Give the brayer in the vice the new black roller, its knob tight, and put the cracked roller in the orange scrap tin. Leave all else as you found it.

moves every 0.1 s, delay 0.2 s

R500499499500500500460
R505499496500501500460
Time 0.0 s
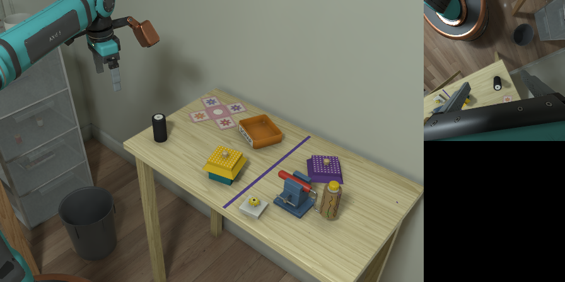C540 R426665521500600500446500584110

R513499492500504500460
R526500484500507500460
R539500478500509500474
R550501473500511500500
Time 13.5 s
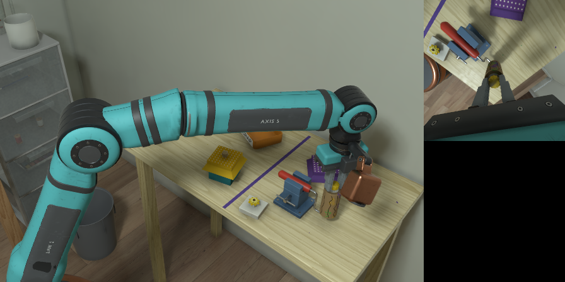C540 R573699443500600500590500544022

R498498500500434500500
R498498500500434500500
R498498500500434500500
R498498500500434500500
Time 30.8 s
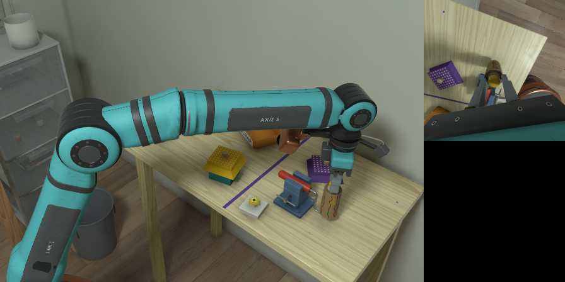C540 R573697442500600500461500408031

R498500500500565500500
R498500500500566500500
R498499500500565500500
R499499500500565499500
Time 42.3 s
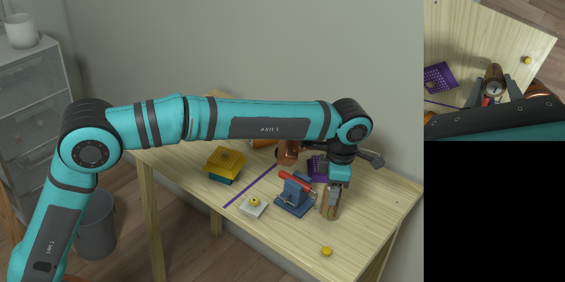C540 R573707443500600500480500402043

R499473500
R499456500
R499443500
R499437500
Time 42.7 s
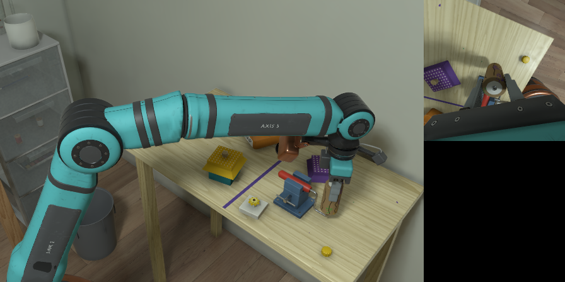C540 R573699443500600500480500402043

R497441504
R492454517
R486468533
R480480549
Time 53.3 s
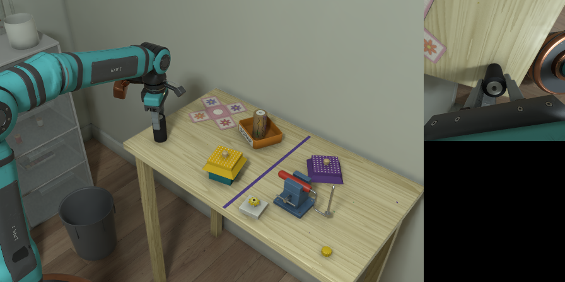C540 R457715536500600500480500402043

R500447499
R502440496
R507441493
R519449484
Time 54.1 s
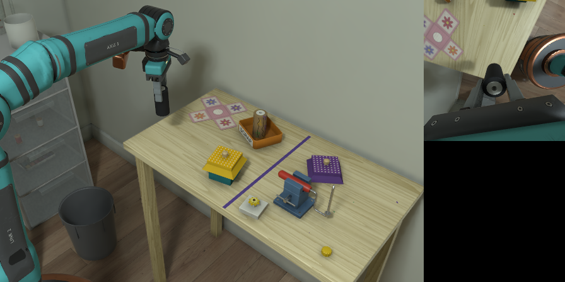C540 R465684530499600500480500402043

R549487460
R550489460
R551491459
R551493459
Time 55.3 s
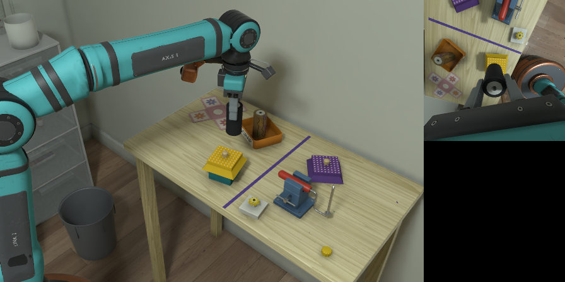C540 R518674486499600500480500402043

R550499459
R550499459
R550500460
R550501460
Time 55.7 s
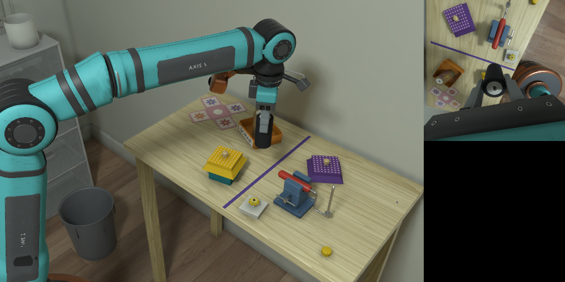C540 R537674471499600500480500402043

R550502461
R550503461
R548504462
R543506465
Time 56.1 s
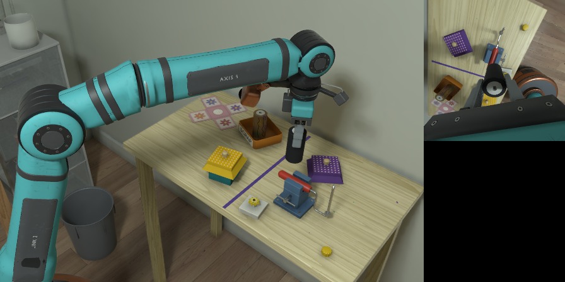C540 R555675457499600500480500402043

R536507471
R525508480
R515508488
R506506495
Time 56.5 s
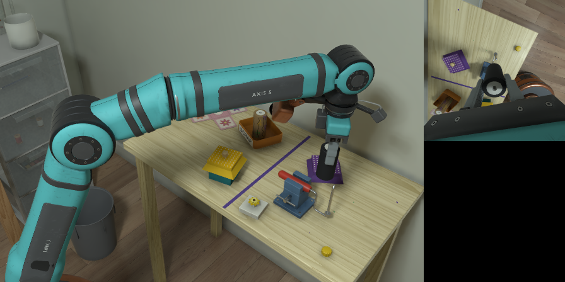C540 R571678444499600500480500402043

R501502498
hold
hold
hold
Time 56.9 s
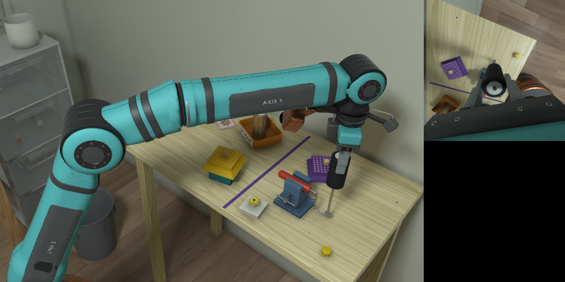C540 R573680442500600500480500402043

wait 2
R498498501
R498498502
hold
R498498501
hold
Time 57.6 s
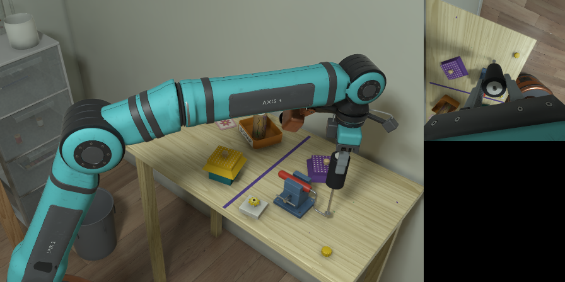C540 R573680443500600500480500402043

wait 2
R498500500
R498501500
R498503501
R499504501
R499504501
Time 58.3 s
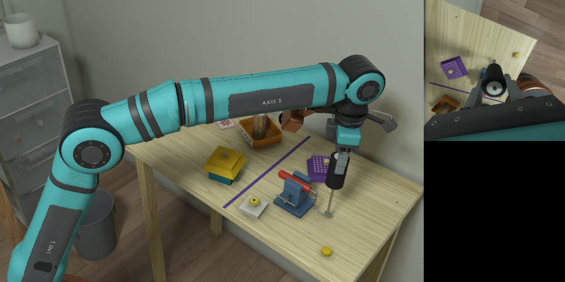C540 R573681443500600500480500402043

R499504500
R498504500
R498503500
hold
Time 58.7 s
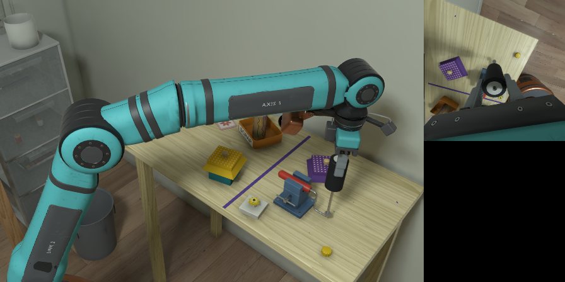C540 R573683443500600500480500402043

R499499500
hold
hold
R499506500
R498515500
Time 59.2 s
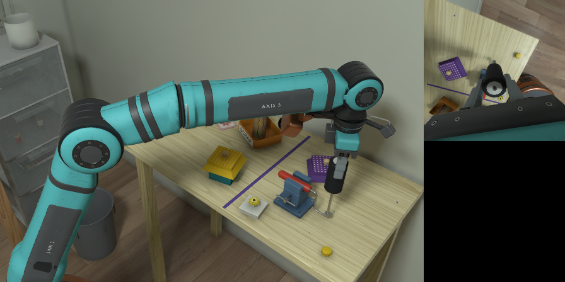C540 R573684443500600500480500402043

R499525500
R499531501
R499534501
R498534500
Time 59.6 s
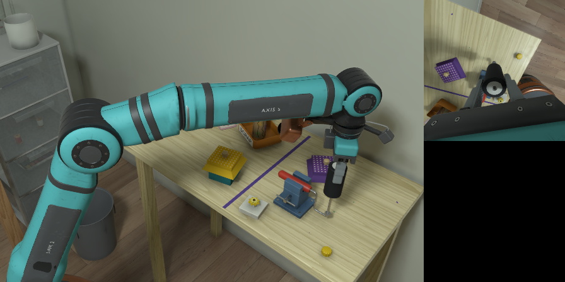C540 R573691443500600500480500402043

R498529500
R498523500
R499515500
R499509500
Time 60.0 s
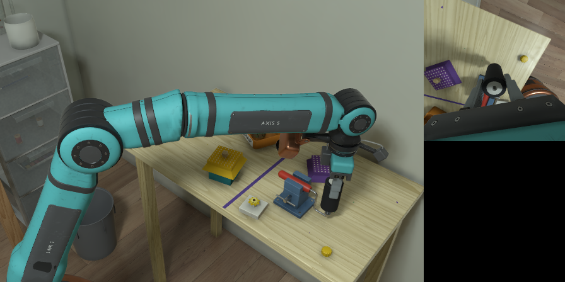C540 R573703443500600500480500402043

R499504500
hold
hold
R499498500
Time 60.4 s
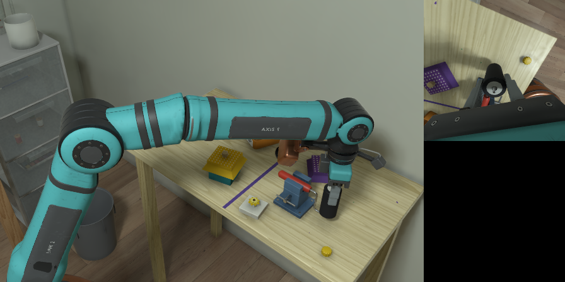C540 R573707443500600500480500402043

hold
hold
hold
R499499500500500499512
hold
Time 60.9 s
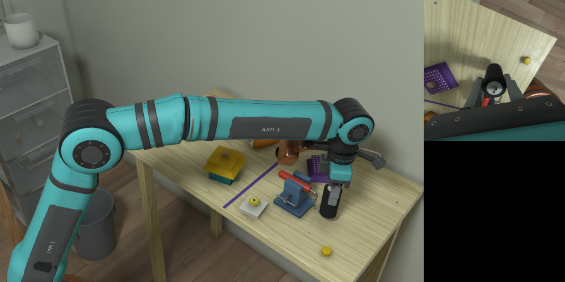C540 R573707443500600500480500402043

hold
hold
R498495501
R498488501
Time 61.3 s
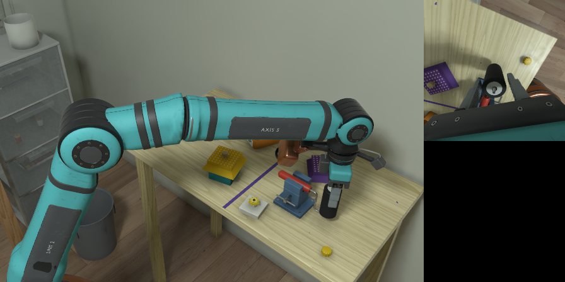C540 R573707442500600500480500402055

R498478500
R498467498
R497463492
R494469479
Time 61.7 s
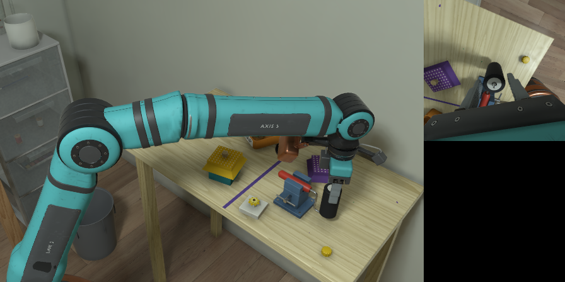C540 R573701442500600500480500402055

R492482464500500500480
R489496453
R488511450
R489528456
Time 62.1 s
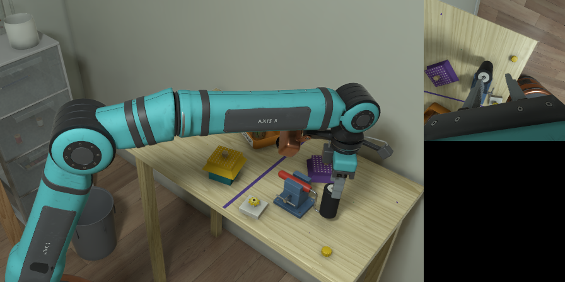C540 R571693431500600500480500402035

R492541466
R494550478
R496551488
R497547495
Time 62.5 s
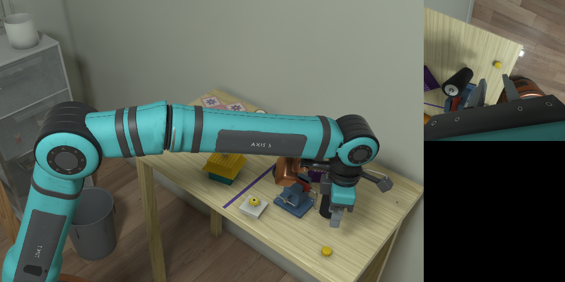C540 R568707418500600500480500402035

R498538499
R498527500
R499516501
R499507500
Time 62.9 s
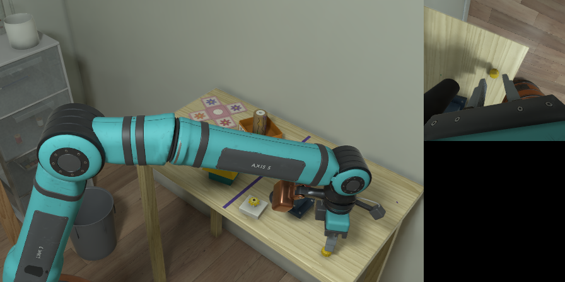C540 R567722417500600500480500402035

hold
hold
hold
R499505501
R499511501
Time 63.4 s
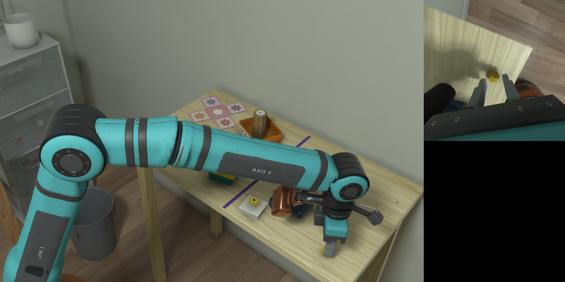C540 R567724417500600500480500402035

R499515500
R499513500
R499508500
hold
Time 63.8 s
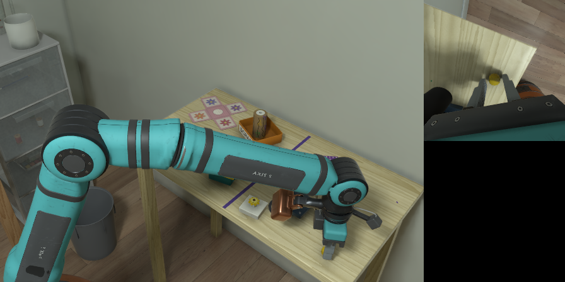C540 R568729417500600500480500402035

hold
hold
R498498500500500500480
hold
hold
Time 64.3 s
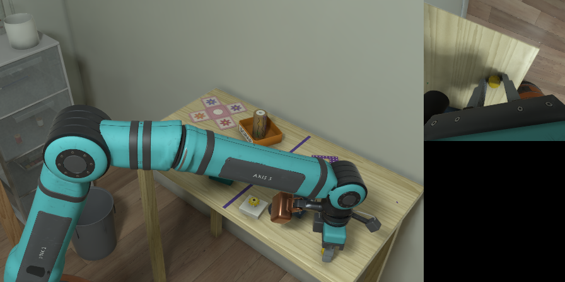C540 R567730417500600500480500402027

hold
R499497500
R499489500
R499478500
R499462500
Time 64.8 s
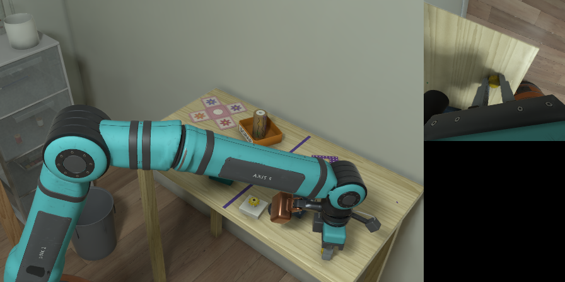C540 R567730417500600500480500402023

R499450501
R500440503500499500500
R500438507
R502440516500498500500
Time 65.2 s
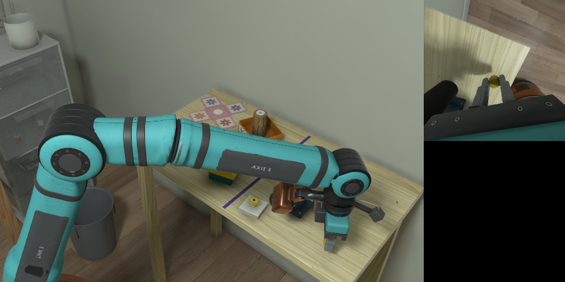C540 R567716417500600500480500402023

R504445526500497500500
R507458540500497500500
R509473550500497500500
R509489551500497500500
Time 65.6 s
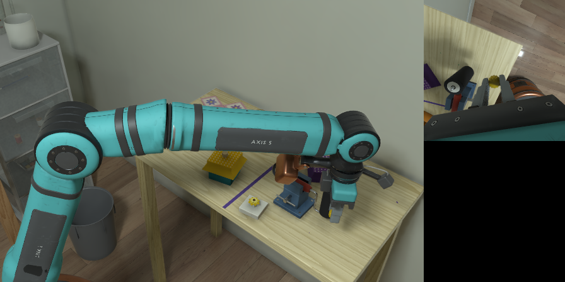C540 R569695423500600500483500401023

R508501544500497500500
R505509530500497499500
R502511517
R500508507
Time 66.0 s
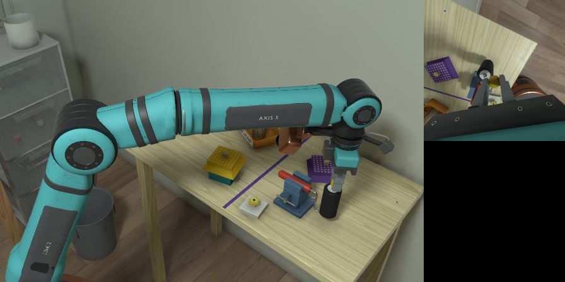C540 R573692440499600499486499401023

hold
R499500500
hold
hold
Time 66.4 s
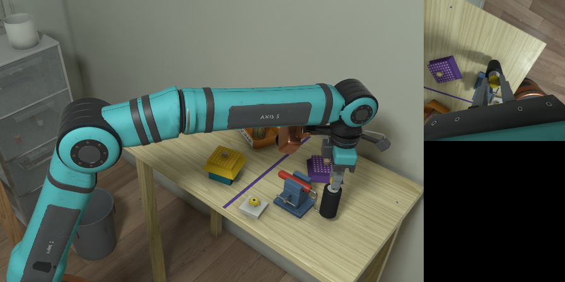C540 R573695443500600500488500401023

R499500500
R499502500
R499503500
R498504500
R498504501
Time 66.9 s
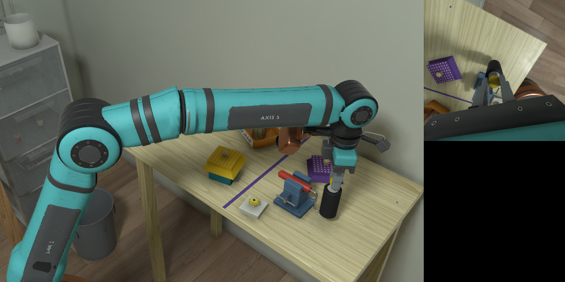C540 R573696443500600500488500401023

R498504501
R499504500
R499505500
R499504500
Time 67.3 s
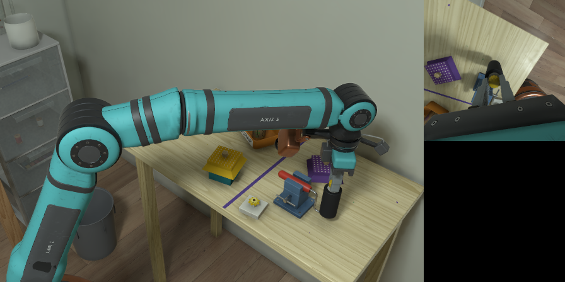C540 R573698443500600500488500401023

hold
hold
R499504500500523501500
R499503500500546501500
R499503500500562500500
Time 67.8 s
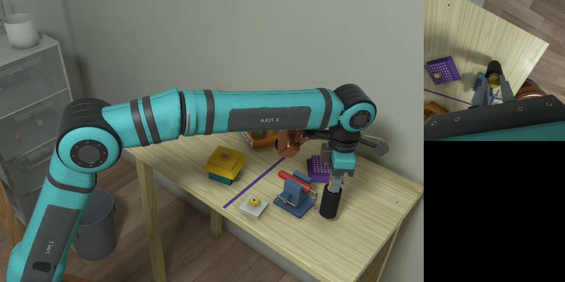C540 R573698443500600500481500402023

R499502500500565500500
R499502500500566500500
R499501500500567500500
R499501500500567500500
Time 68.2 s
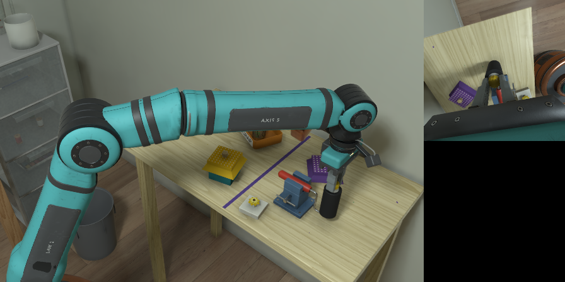C540 R573698443500600500417500444023

R498500500500567500500
R498500500500566500500
R498500500499566500500
R498500500499566500500
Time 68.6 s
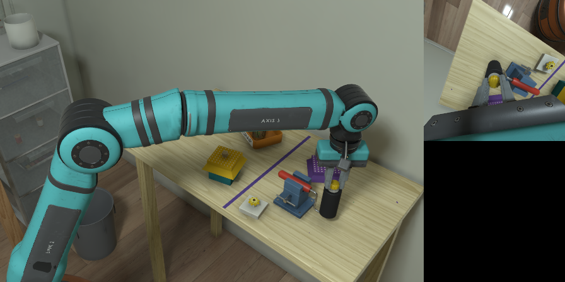C540 R573698443500600500403500525023

R498500500500567500500
R498500500500567500500
R498500500500567500500
R498500500500566501500
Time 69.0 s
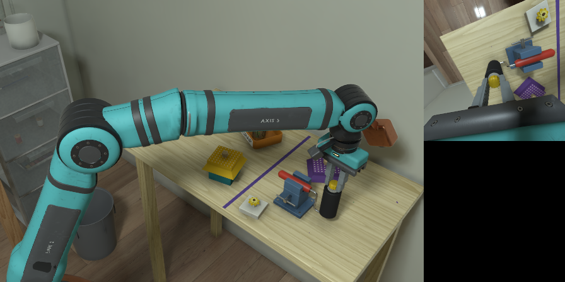C540 R573698443500600501453500588023

R498500500500566501500
R498500500500567501500
R498500500500567500500
R498500500500567500500
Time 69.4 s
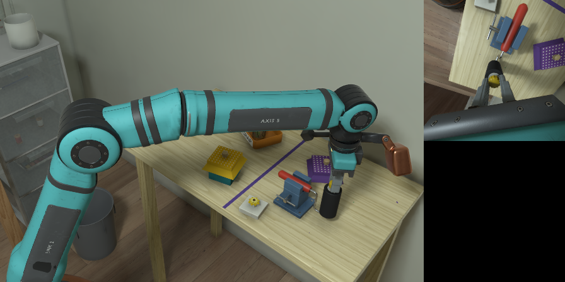C540 R573698443500600500534499594023

R498500500500566501500
R498501500500566501500
R498501500500566501500
R498501501500567500500
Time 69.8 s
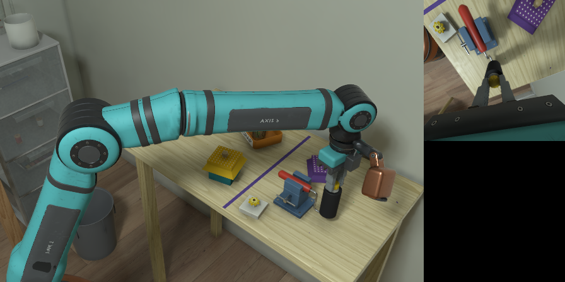C540 R573698443500600500592499538023

R498501501500567500500
R498501501500567500500
R499501500500563501500
R499501500500543501500
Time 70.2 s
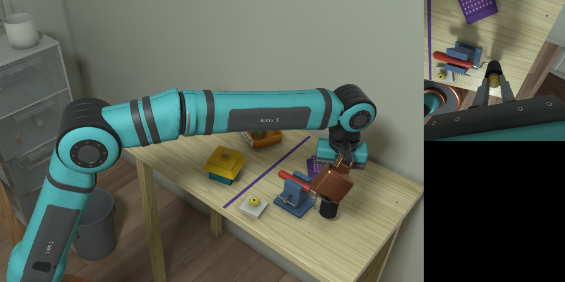C540 R573698443501600500590499457023

R499501500500521500500
hold
hold
hold
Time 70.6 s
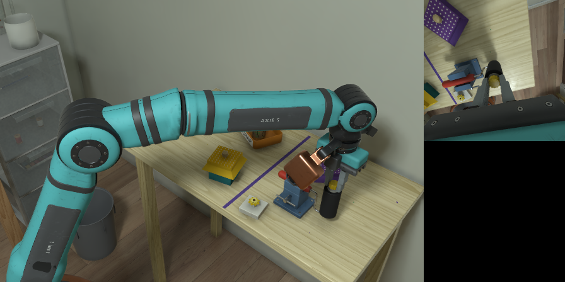C540 R573698443500600500568500427023

R499498500
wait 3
R499499500500498500510
R499500500500493500508
R499500501500475500500
R498499501500454500500
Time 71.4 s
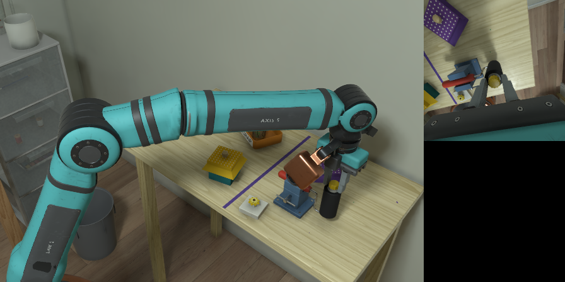C540 R573698442500600500570500429031

R498498501500440500500
R499498500500436500500
R499498500500435500500
R499498500500434499500
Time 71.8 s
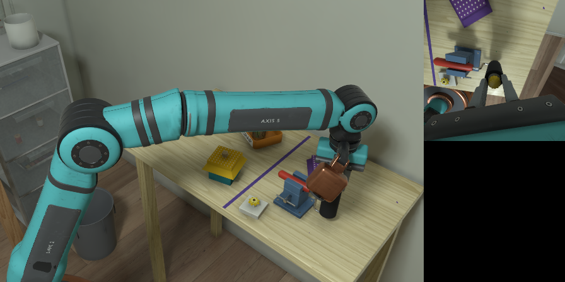C540 R573698443500600500599500486031

R498498500500434499500
R498498500500435499500
R499499500500435500500
R499499500500435500500
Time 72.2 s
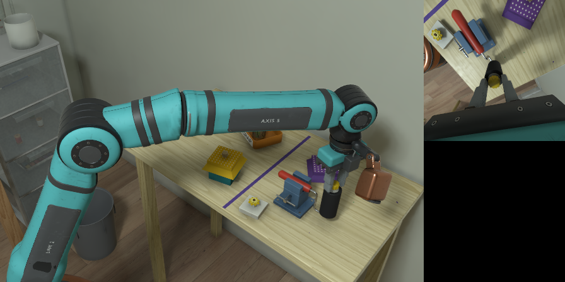C540 R573698443500600500570500571031

R499499500500435500500
R498498500501435500500
R498498501501434500500
R499498500501434500500
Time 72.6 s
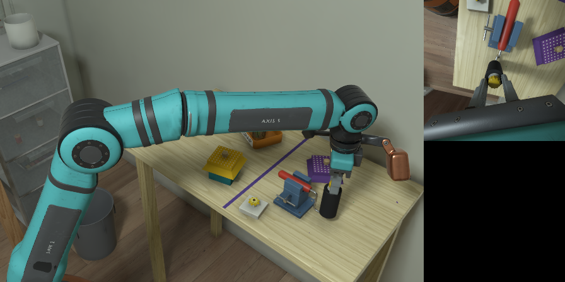C540 R573699443500600500506500600031

R499498500500435499500
R499498500500435499500
R498498500500435500500
R499499500500435500500
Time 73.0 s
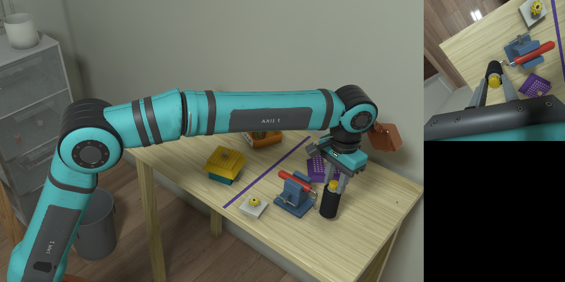C540 R573698443500600500430500572031

R499499500501435500500
R499499500501434500500
R499498500500434501500
R499498501500435500500
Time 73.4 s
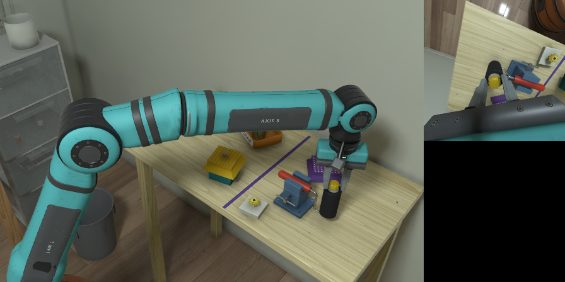C540 R573698442500600500400500497031

R499499501500435500500
R498498500500435500500
R499498500500435500500
R499498500500438500500
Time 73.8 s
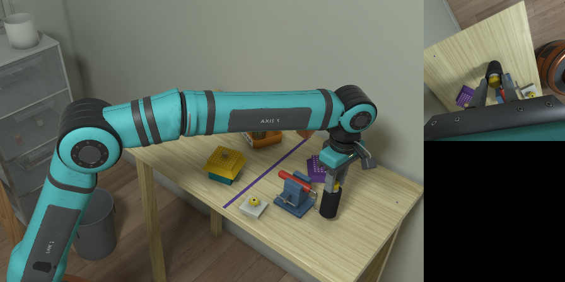C540 R573698443500600500434500424031

R499499500500457500500
R498499500499483500484
R498499501499517500500
R499498501499544500500
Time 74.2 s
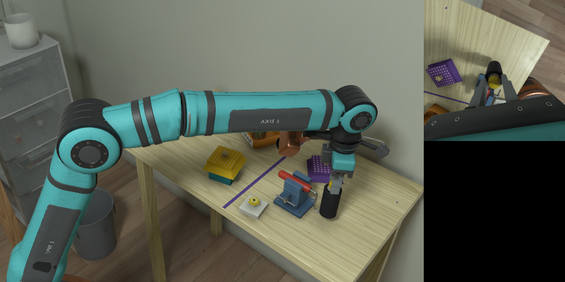C540 R573698442500600500486500401025

R499498500500561500500
R499499500500566500500
R499499500500566500500
R499499500500566500500
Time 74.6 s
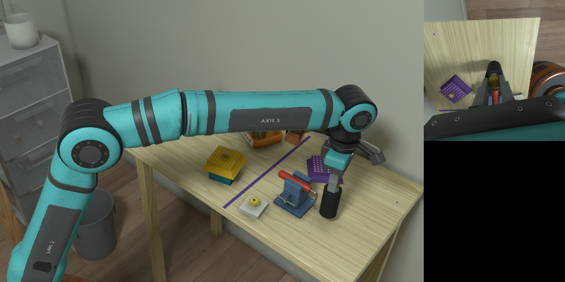C540 R573698443500600500429500429022

R499499500500566500500
R499499500500566500500
R499499500500566500500
R499499500500566500500
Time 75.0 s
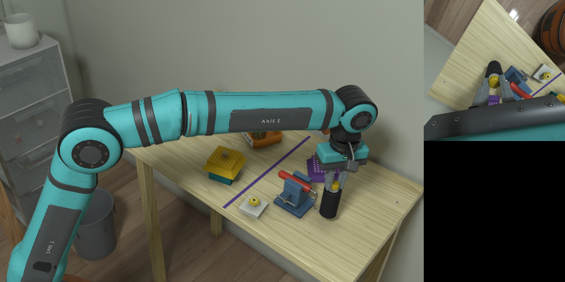C540 R573699443499600500401499515022

R499499500500566500500
R499499500500566500500
R499499500499566500500
R499499500499566500500
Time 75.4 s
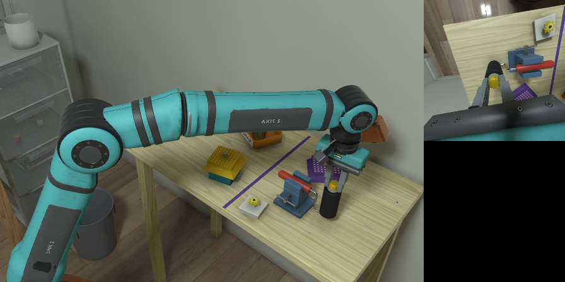C540 R573699443500600501437499578022

R499499500499565500500
R499499500500565500500
R499499500500566500500
R499499500499566500500
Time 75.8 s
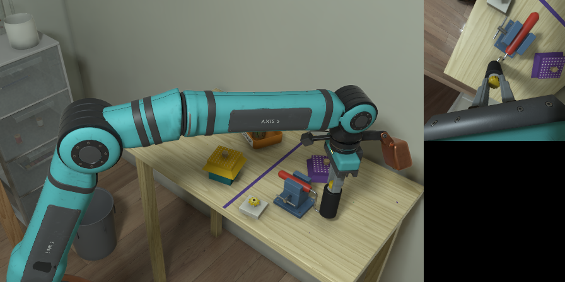C540 R573699443500600501525499597022

R499499500499566500500
R499499500499566500500
R499499500500566500500
R499499500500566500500
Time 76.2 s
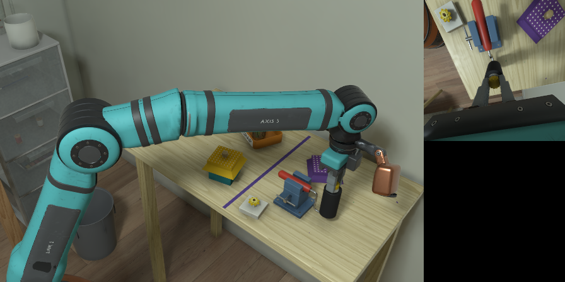C540 R573699443500600500583500555022

R499499500500566500500
R499499500500566501500
R499499500500566501500
R499499500500562500500
